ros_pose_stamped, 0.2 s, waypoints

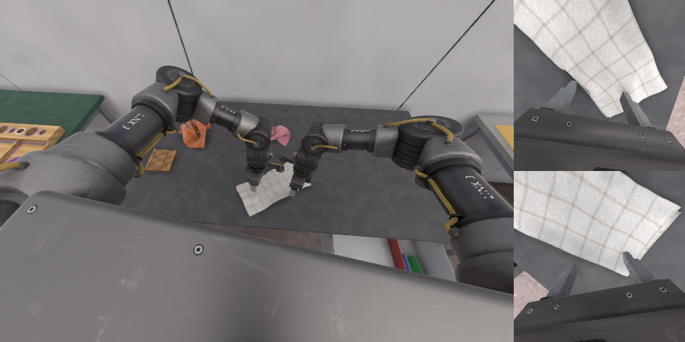R 461 -82 850, 0 0 -100, 98 -20 0, 82. L 445 80 850, 0 0 -100, -98 19 0, 80. Base. Head 12 60. Camera 115 14 1523, 49 10 -87, 21 -98 0
right_pose: {position: {x: 0.4614, y: -0.0819, z: 0.8498}, orientation: {x: -0.773, y: -0.634, z: -0.002, w: 0.001}}
right_gripper: {position: 0.0825}
left_pose: {position: {x: 0.4452, y: 0.0799, z: 0.8501}, orientation: {x: 0.636, y: -0.771, z: -0.001, w: 0.002}}
left_gripper: {position: 0.0799}
base: {forward: 0.0000, left: 0.0000, turn_left: 0.000}
head: {pan: 0.210, tilt: 1.048}

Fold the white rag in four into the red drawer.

right_pose: {position: {x: 0.4487, y: -0.0744, z: 0.8477}, orientation: {x: -0.823, y: -0.568, z: -0.002, w: 0.001}}
right_gripper: {position: 0.0775}
left_pose: {position: {x: 0.4601, y: 0.0688, z: 0.8479}, orientation: {x: 0.570, y: -0.821, z: 0.003, w: 0.004}}
